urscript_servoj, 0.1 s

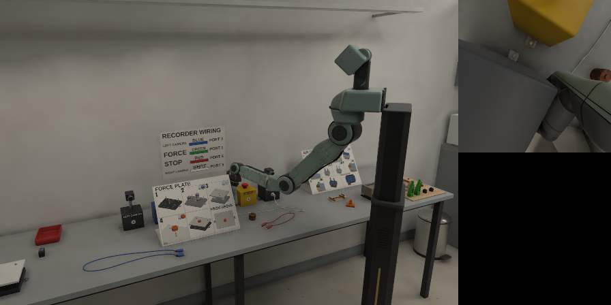R joints 13 36 62 19 -90 132, 767 -55 858, 62 56 -55, -50 -26 -82, 0, tips 19 43 127, 26 67 130, 8 54 76, -14 51 68. Torso joints 671. Base. Camera -138 1478 1707, 45 -85 -28, -88 -47 -3
servoj([0.2254, 0.6258, 1.0796, 0.3323, -1.5785, 2.3011])
rq_move(255)
set_thumb([0.019, 0.043, 0.127])
set_index([0.026, 0.067, 0.130])
set_middle([0.008, 0.054, 0.076])
set_ring([-0.014, 0.051, 0.068])
set_torso([0.671])
set_base([0.000, 0.000, 0.0000])

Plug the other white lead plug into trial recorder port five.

servoj([0.2243, 0.6325, 1.0657, 0.3346, -1.5767, 2.2959])
set_thumb([0.026, 0.057, 0.120])
set_index([0.028, 0.051, 0.121])
set_base([0.000, 0.000, 0.0003])
